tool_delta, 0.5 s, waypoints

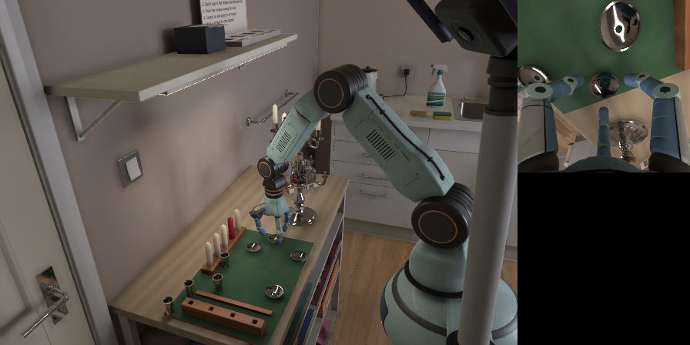R 24 731 1045, 0 100 0, -21 0 98, 67, tips 0 -42 147, 36 21 146, -36 21 146. Base. Camera 775, -2 43 90, 100 4 0

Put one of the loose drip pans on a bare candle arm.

R501503520500500500483t500510500i492496500m507497500 B500500500
